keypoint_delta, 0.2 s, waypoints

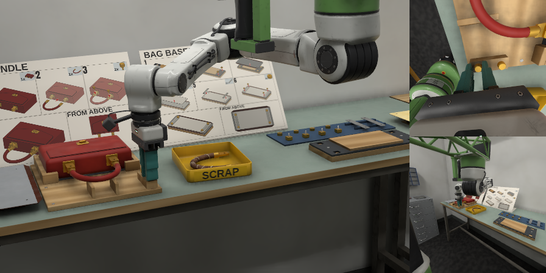R -153 530 1499, 0 100 0, -40 0 92, 22. Base. Camera 563, -1 28 96, 100 4 0

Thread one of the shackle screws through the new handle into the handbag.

R498500501492501519509501480 B500500500
